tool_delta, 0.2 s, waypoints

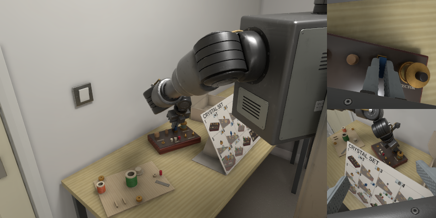R 403 306 1071, -84 54 1, -8 -14 99, 110. L 41 636 1161, -20 90 40, 90 0 44, 10. Base. Camera 709, -1 42 91, 100 3 0

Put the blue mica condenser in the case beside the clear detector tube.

R499502502500500500500 L495500516500499500490 B500500500
